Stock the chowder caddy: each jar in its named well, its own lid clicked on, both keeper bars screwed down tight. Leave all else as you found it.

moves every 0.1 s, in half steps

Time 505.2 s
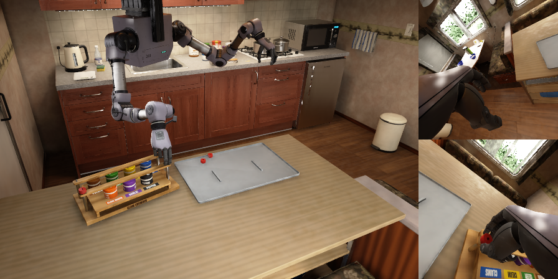C529 R455679527500600500523500403017t515531624i522564625m505562624r488543556l472540551e390656604 L585617707501600500418500557066t515494625i524412625m505413626r489460566l473462559e517624756

R499500497499610502500
R499500497500612504500
R498500499500600504500t502514496i499492498m500495498
R498500499498586504500t500501500i500501500m500500501
R496500498499558502500t500499500m500501500
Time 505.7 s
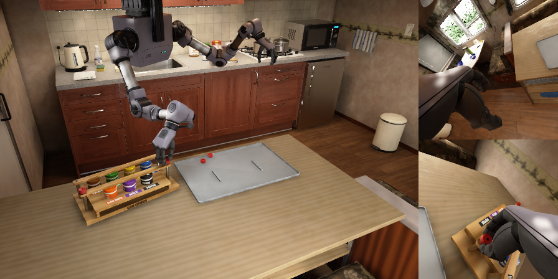C529 R455679526499600500445500416019t515529624i522564625m505562625r488543556l472540551e414651606 L585617707501600500418500557066t515494625i524412625m505413626r489460566l473462559e517624756

R498500499500532500500i500501500
R498500499500496500500t500501499i500501500m500501499
R500500500500462500500t500501499i500502500m500502500
R498502499502432501500t501497499i500505500m500505500r500500501
R498502499500408500500t500495500m500505501r500498505l500499504
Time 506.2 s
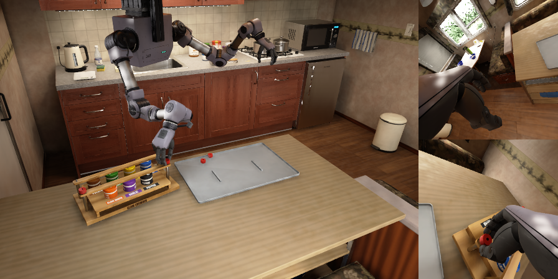C529 R454680526499600500462500407026t515526624i522568625m505566624r488543556l472540551e412653606 L585617707500600500418500557066t515494625i524412625m505413626r489460566l473462559e517624756

R498500499500394500500i500503500r500499505l501497505
R500500500500388500500t500498501m500503501r500499505l501498506
R500498500501390498500r500499506l500499505
R500498500499388497500l500500504
R500498500499388497500t500501500
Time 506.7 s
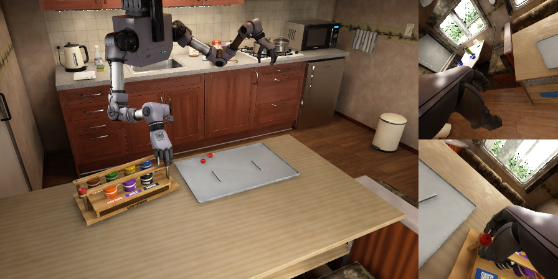C529 R454680526499600499555500416032t515523624i523570625m505570625r489540565l473538559e387655602 L585617707500600500418500557066t515494625i524412625m505413626r489460566l473462559e517624756

R502498501501388498500
R500498500503386499500r500500501
R500498500503388499500
R500498500502390496500
R500498500502388496500
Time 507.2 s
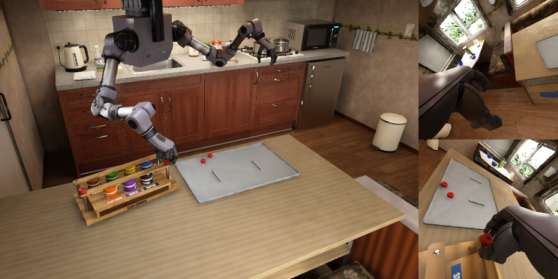C529 R454680526499600498600501500031t515524624i523570625m505570625r489540566l473538559e374643584 L585617707500600500418500557066t515494625i524412625m505413626r489460566l473462559e517624756

R500498500504386497500
R503496499503388499500
R504496502501396498500t500503500i500497500m500496500
R503496504503416499500t500507500i499494500m500495500
R501498503503440499500t500505500i499491500m500495500
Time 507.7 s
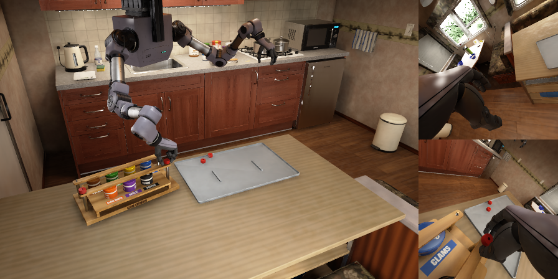C529 R454680526501600500566499575024t515528624i522566625m505566625r489540566l473538559e397633575 L585617707500600500418500557066t515494625i524412625m505413626r489460566l473462559e517624756

R502498501502468501500t500504500i500496500m500495500
R500500500499500502500t500499500i500500499m500495500
R500500500499536502500t500506499i500496499m500497499
R498500499500568500500t501519494i499490497m500493496r500500497l500500498
R498500499500592500500t503529489i499485496m500488494
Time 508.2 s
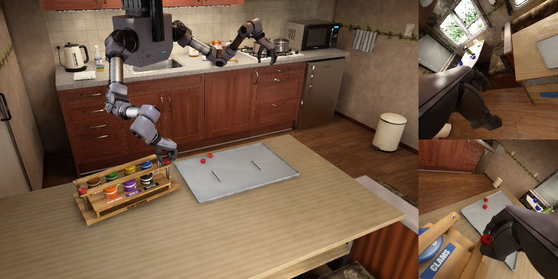C529 R454680526500600499582500557019t514530624i522564625m505563625r489540565l473538558e394635575 L585617707500600500418500557066t515494625i524412625m505413626r489460566l473462559e517624756

R500500500500606500500t504530488i499484495m500486494r500500497l500500497
R500500500501610498500i499483494m500486493r500500497
R499500502499612497500i499482494m500486494r500500497l500500498
R500500500498610499500l500500498
R500500500498610499500i499483494m500487494r500500497l500500498
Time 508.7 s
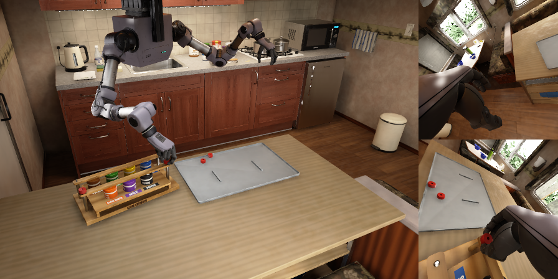C529 R454680526499600500594500465017t514531624i522564625m505562625r489540560l473538555e373645587 L585617707500600500418500557066t515494625i524412625m505413626r489460566l473462559e517624756

R500500500498610499500t505527489l500500498
R500500500498612499500t505526490i499484495m500488495r500501497l500501498
R501500498499612502500t504525490i499485495m500489495l500501498
R501500498499610502500r500501498l500501498
R501500498499610502500t503524491m500490496r500501499
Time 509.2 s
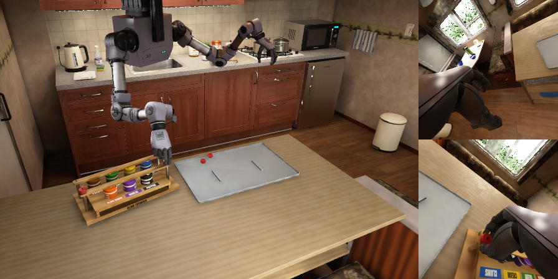C529 R454680526500600500532500405017t515530624i522564625m505562625r488541557l473539552e390656604 L585617707501600500418500557066t515494625i524412625m505413626r489460566l473462559e517624756

R501500498499612502500i499486495m500491496r500501499l500501499
R499500497499610502500
R499500497500602504500t501513496i499493498m500496498
R499498497500586504500t500501500i500501500m500501500r500499500l500499500
R498498499501558503500t501500500
